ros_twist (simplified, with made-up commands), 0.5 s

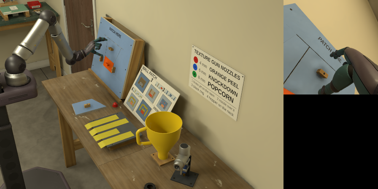R 678 166 299, 94 -18 -30, 32 6 95, 96, tips 15 -10 123, 24 102 126, 6 105 125, -10 40 66, -21 39 59. Base. Camera -215 -1934 1334, 42 74 -53, 87 -49 1

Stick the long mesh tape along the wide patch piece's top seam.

twist: {linear: {x: -0.069, y: -0.064, z: 0.051}, angular: {x: 0.93, y: -0.11, z: -0.25}}
gripper: {position: 0.049}
thumb: {thumb_x: 0.001, thumb_y: 0.036, thumb_z: 0.000}
index: {index_x: 0.000, index_y: -0.034, index_z: 0.000}
middle: {middle_x: 0.000, middle_y: -0.034, middle_z: 0.000}
ring: {ring_x: 0.000, ring_y: 0.000, ring_z: 0.000}
little: {little_x: 0.000, little_y: 0.000, little_z: 0.000}
cmd_vel: {linear: {x: 0.000, y: 0.000}, angular: {z: 0.000}}
